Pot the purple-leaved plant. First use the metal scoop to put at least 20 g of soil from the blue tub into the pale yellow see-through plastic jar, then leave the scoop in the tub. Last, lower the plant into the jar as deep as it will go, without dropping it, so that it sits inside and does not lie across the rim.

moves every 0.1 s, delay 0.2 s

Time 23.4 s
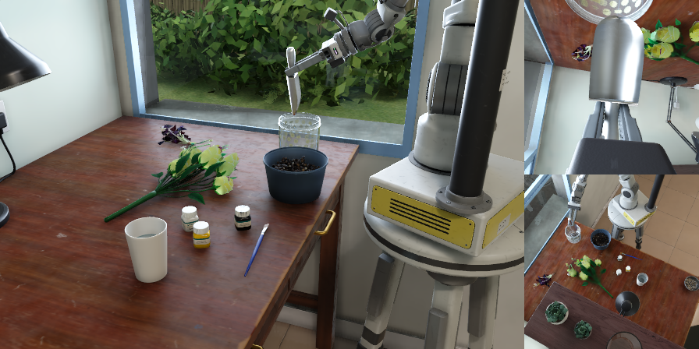C525 R512582573414550510489501401016e598486519

R484510439499485485500
R484512440499485485500
R485512439499484486500
R485512440498484487500
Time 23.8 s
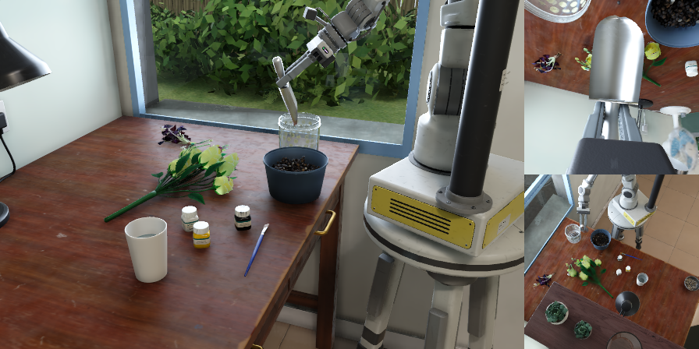C525 R506584551426567496507502400016e589480505

R487513443497484487500
R492519457498488487500
R499527472500492488500
R505534489501496488500
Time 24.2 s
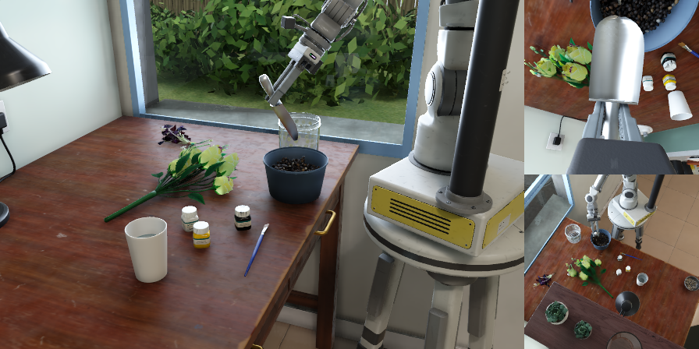C525 R501589528441579481527497404016e584479499

R509539497502498488500
R510540503503500488500
R510538503503501489500
R506532502503501490500
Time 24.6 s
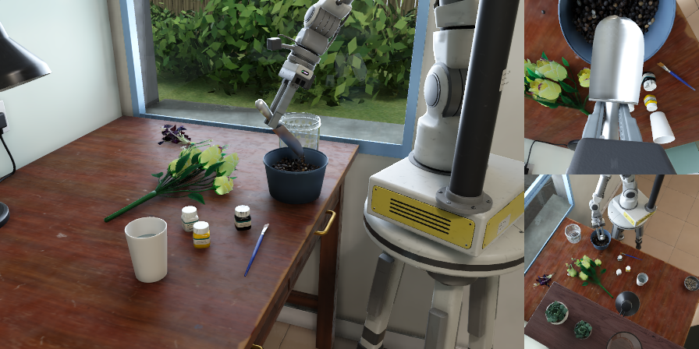C525 R502601521456587478534493406016e579482508

R503526500503500491500
R500523500502500492500
R500522500502500493500
R500523500502500493500e477511508
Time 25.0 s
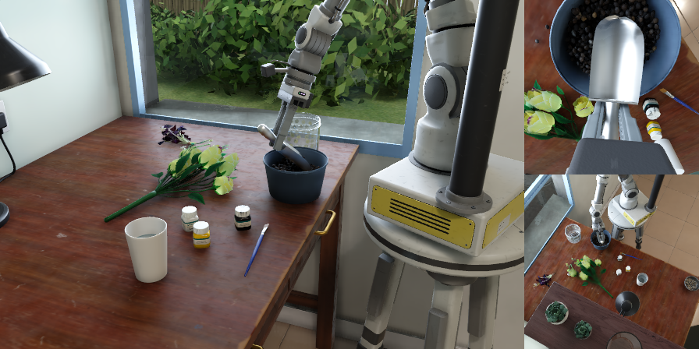C525 R504614522468593482532492406016e571485514

R500521500502500493519
R500514500501500495500
hold
R501501500
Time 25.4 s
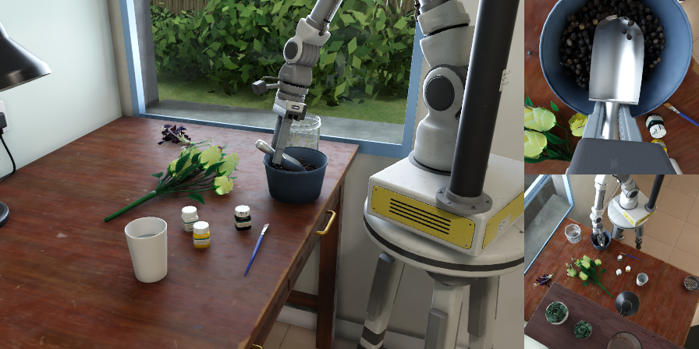C525 R504623522478596484532492405025e560490517

hold
hold
hold
hold
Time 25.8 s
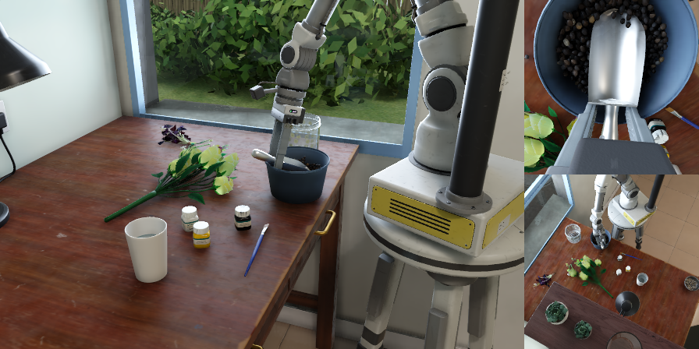C525 R504624521479596484531491405035e560490517

hold
R501482501
R501465504501499500537
R496455512504493501500
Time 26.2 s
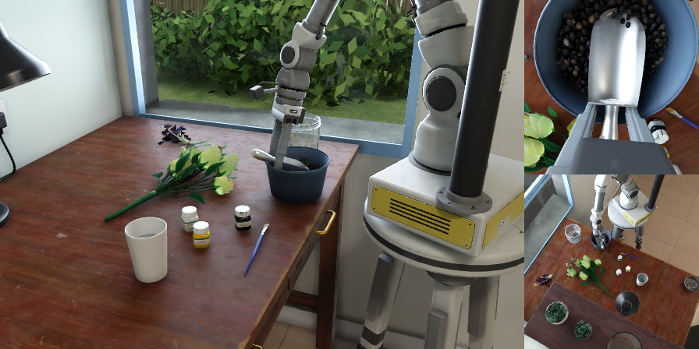C525 R504624521479596484531491405035e560490517

R488462522507487502500
R477474534511478504500
R470484543514472505500
R465496548516468504500
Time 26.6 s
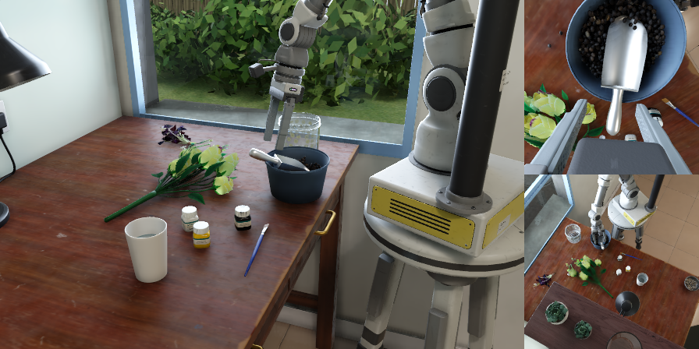C525 R502610525479597487539496408068e566484509

R463503550517467503500
R463508550517467503500e480521531
R463509550517467502500e481523531
R463508551518467501500e481524529
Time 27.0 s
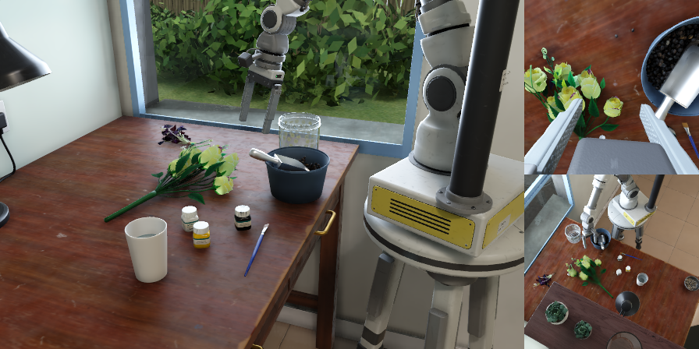C525 R490607542477597497571515431072e562488515

R463508550519467500500
R464507550519468499500
R464508550519468498500
R464508550519468497500
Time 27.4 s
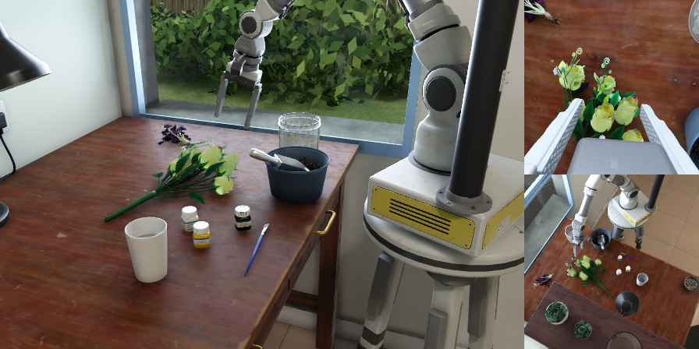C525 R474611563473596510593528478072e552500528

R464508550519468496500
R464507550519468496500
R463507550520468495500
R463507550520469494500
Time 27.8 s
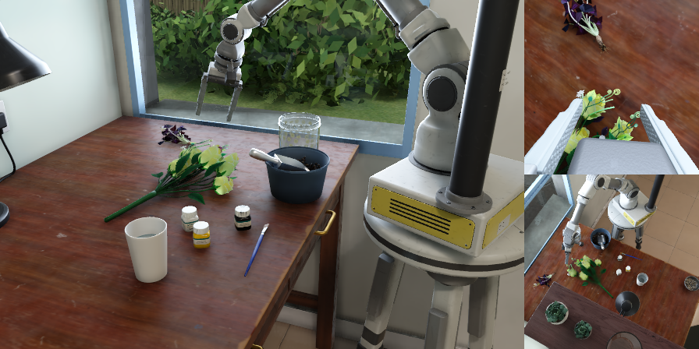C525 R462613580471594519595525519072e545509535

R464509547519471493500
R470516539514478494500
R477522529509487496500
R486518516505494499500
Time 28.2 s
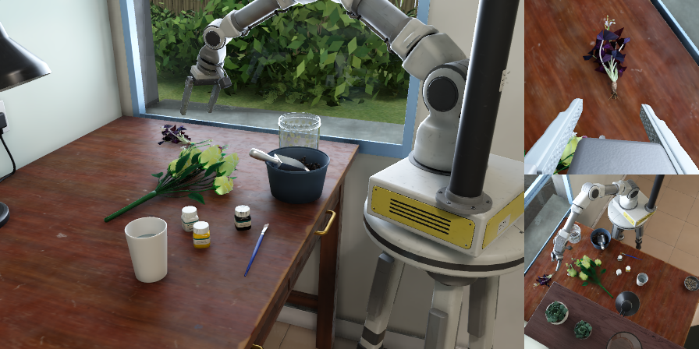C525 R448616599468590530580508560072e537525542

hold
hold
hold
hold
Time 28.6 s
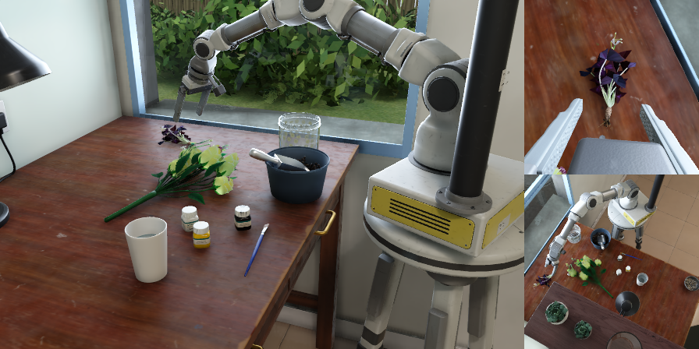C525 R442622606467588534572500570072e532537544

R495515505
R490530510
R487539512
R488532512
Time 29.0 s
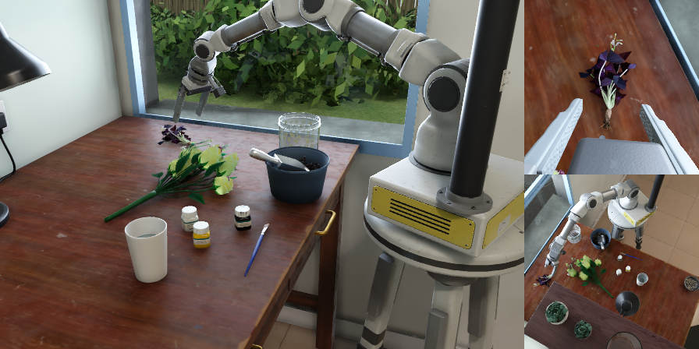C525 R440627608467588534572500569072e530542544

R490526510
R492523509
R495515505
hold
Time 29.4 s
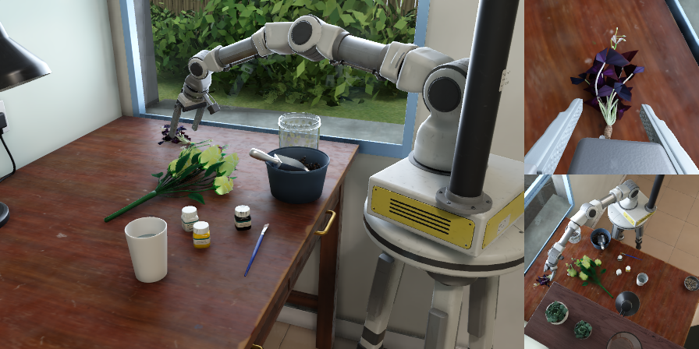C525 R436637611467588534572500569072e526555544

hold
hold
hold
hold
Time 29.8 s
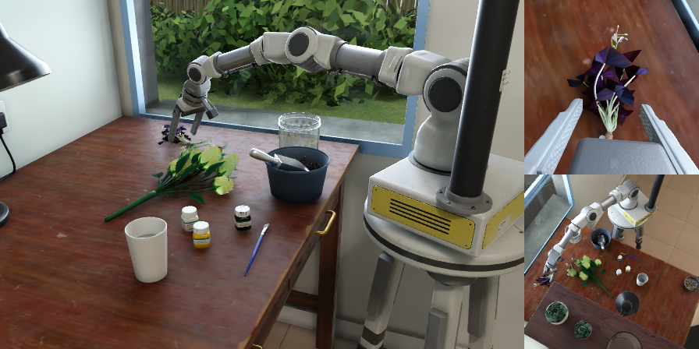C525 R435640612467588534572500569072e524561544

hold
hold
hold
hold
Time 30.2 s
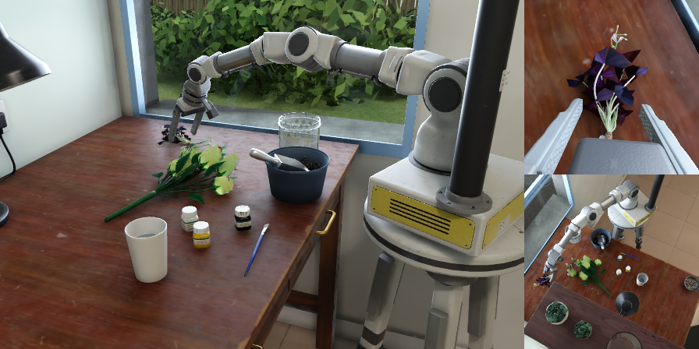C525 R435640612467588534572500569072e524561544

hold
hold
R500500500500500500497
hold
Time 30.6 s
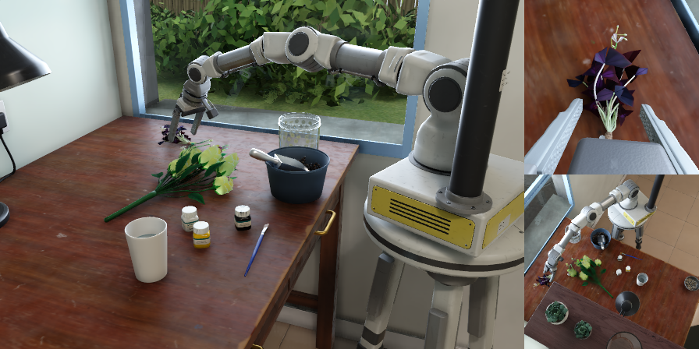C525 R435640612467588534572500569072e524561544

R500500500500500500497
hold
R500500500500500500497
hold
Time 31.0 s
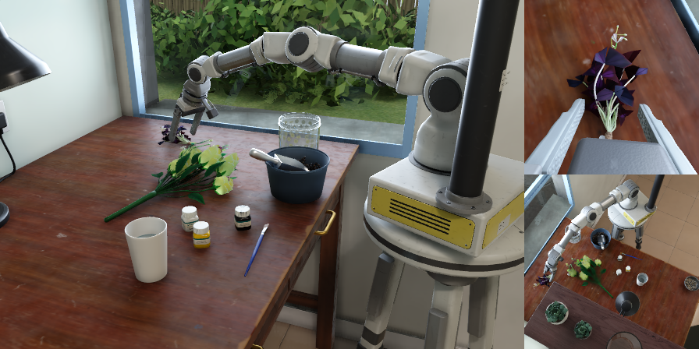C525 R435640612467588534572500569067e524561544

R500500500500500500497
hold
R500500500500500500497
hold
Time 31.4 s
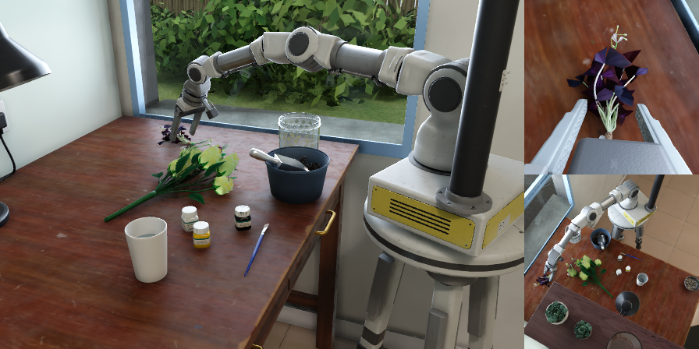C525 R435640612467588534572500569061e524561544

R500500500500500500497
hold
R500500500500500500497
hold
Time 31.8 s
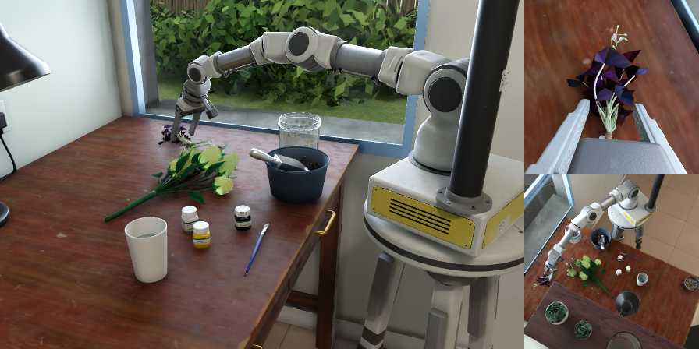C525 R435640612467588534572500569055e524561544

R500500500500500500497
hold
R500500500500500500497
hold
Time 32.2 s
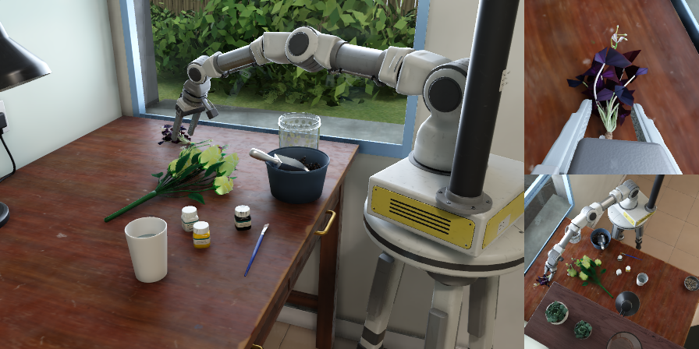C525 R435640612467588534572500569049e524561544

R500500500500500500497
hold
hold
R500500500500500500497
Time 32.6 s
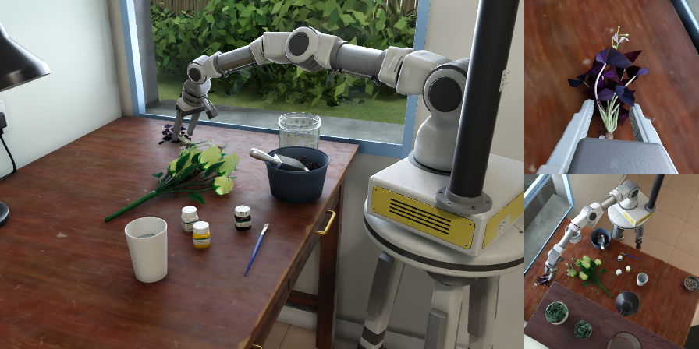C525 R435640612467588534572500569044e524561544

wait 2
R505493499499496499500
R513486497499491499500
R526486494499483498500e534461524
R537493490498476497500
R543498489498471498500
R544498488498470499500
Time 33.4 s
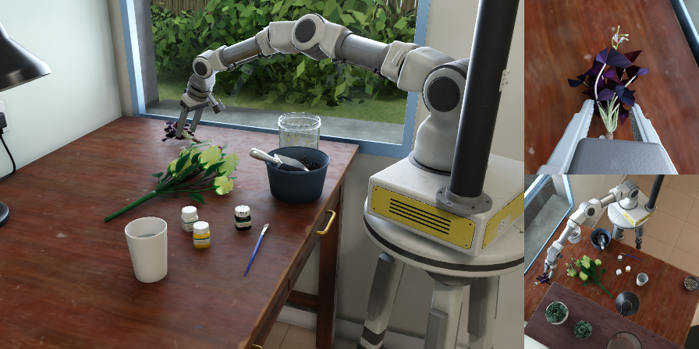C525 R440636611465589530564499576044e530553548

R544498488499470500500
R544498488499471501500
R543501488500471502500
R540504489500473503500
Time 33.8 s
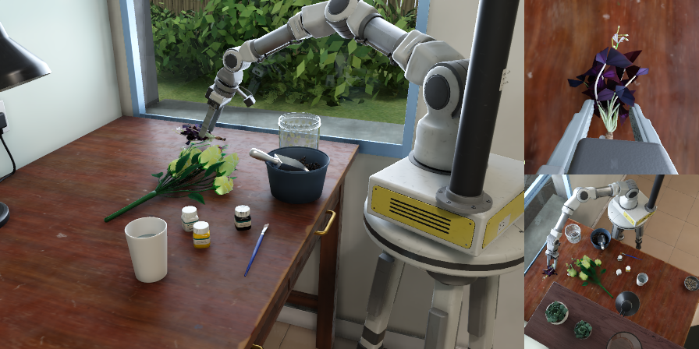C525 R456635607459590514531500595044e550543559

R530510492500479503500
R518515495499487502514
R507512498
hold
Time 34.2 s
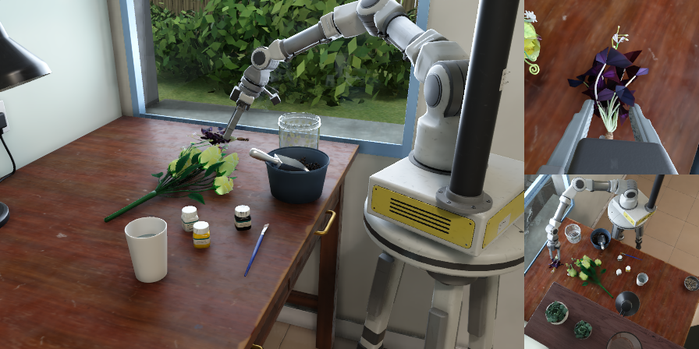C525 R471637603453589499498500600044e569545566

hold
R500501500
hold
hold
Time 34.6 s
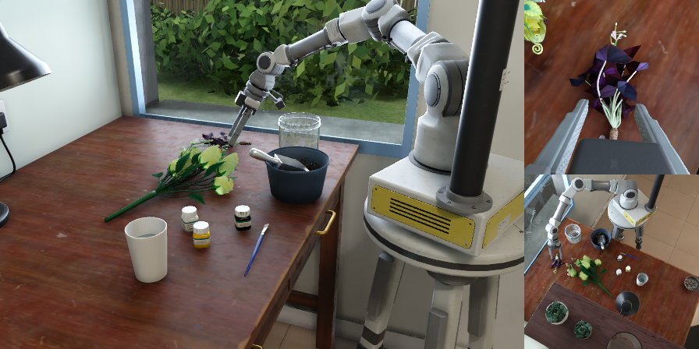C525 R473640603453588496493500600058e571548567

hold
R507486500501499499500
R512473500503497498475
R509468499509492496500
R499479496514485492500
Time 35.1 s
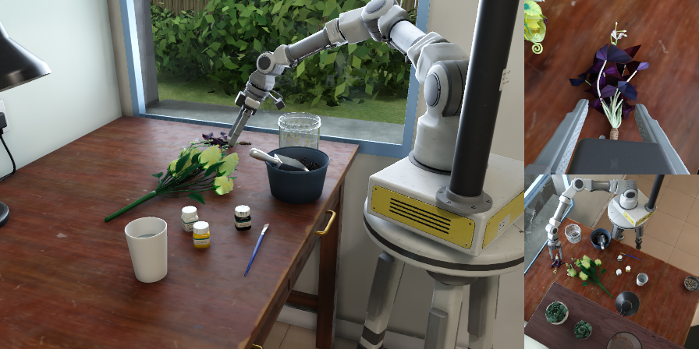C525 R473639603453588496493500600058e571547567

R491487495518480488500e476480488
R487490494520477486500
R486492494520475485500
R484492493520474484500
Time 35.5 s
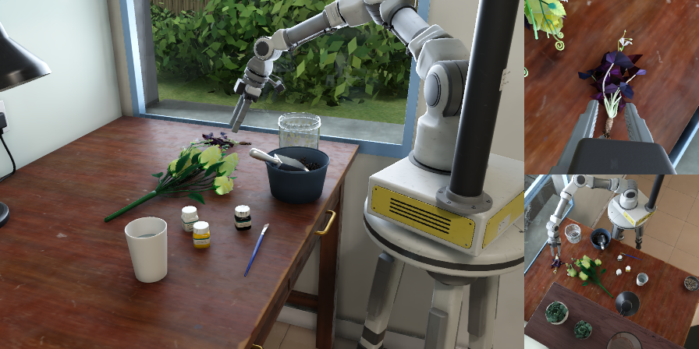C525 R474629602461592504476486596033e569537564

R485492494519475482500
R484491494518475481500
R485490494516475480500
R485490494515475480500
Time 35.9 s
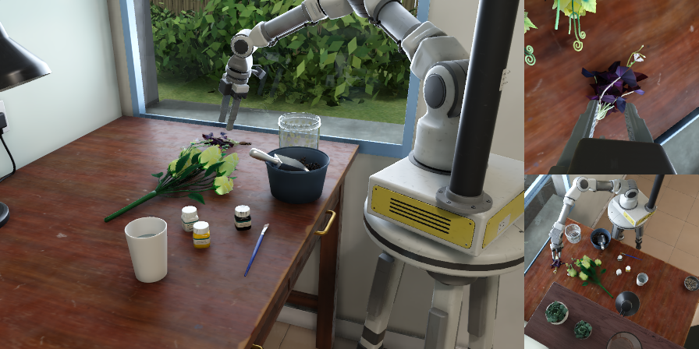C525 R469626599477596518442471576033e556532557

R485490494514475479500
R485491493513475477500
R485491493511476476500
R486491493510477477500
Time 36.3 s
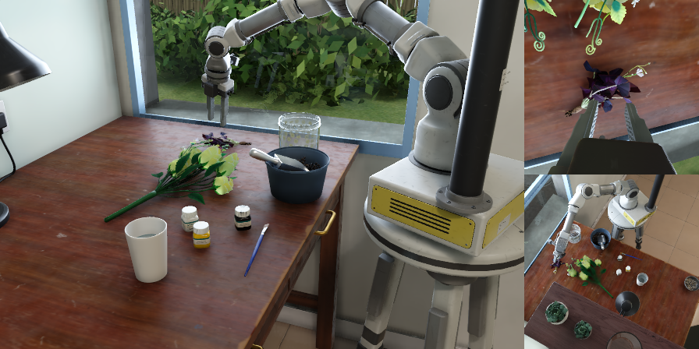C525 R463623597493594533414477547033e543531550

R490493496507485485500
R496497498503493493500
R500499501
hold
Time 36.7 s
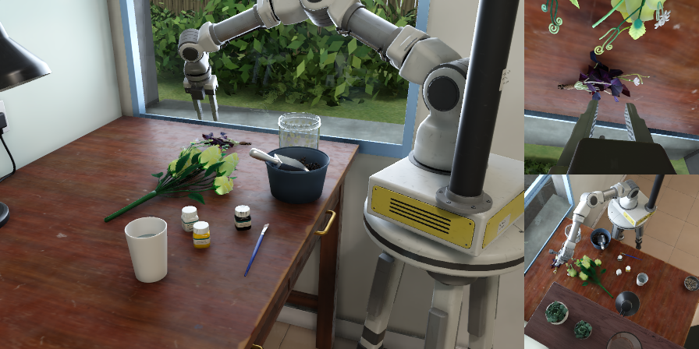C525 R458619594508589545402499518033e531535542

hold
R499515508500498500500e501513506
R499529515500496500500
R500538520500495500500
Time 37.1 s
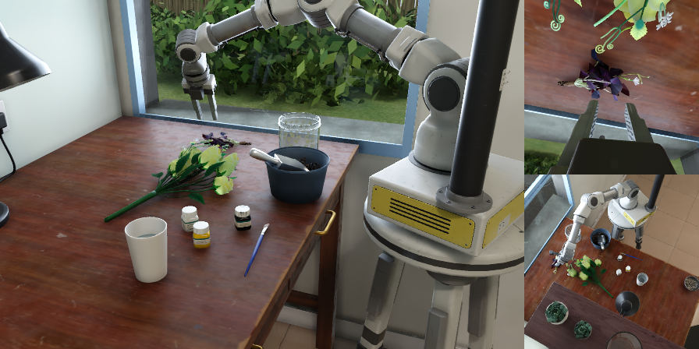C525 R458620595508588546401500516033e530536542

R500532517500496501500
R500527515
R501524512
R500515507
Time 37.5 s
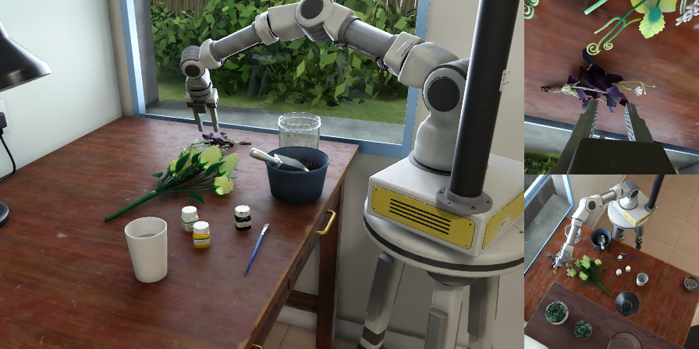C525 R458632601506589546401500512033e529544545

hold
hold
hold
R500501500500500500497
hold
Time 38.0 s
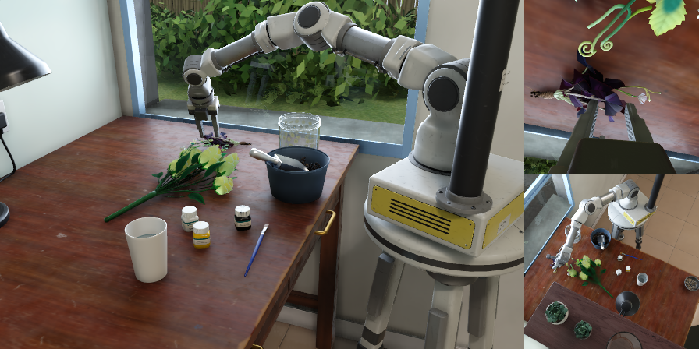C525 R458637604505589546401500511033e529549546

hold
R500501500500500500497
hold
R500501500500500500497
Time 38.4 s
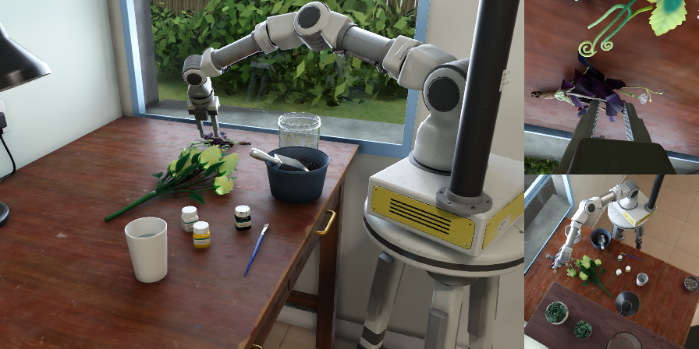C525 R458636604505588546401500511027e529549546

hold
R500501500500500500497
hold
R500500501500500500497
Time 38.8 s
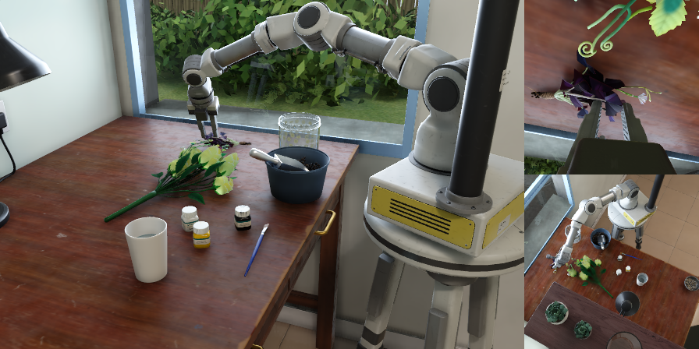C525 R458637604506588546401500511021e528549546

hold
R500501501500500500497
hold
hold
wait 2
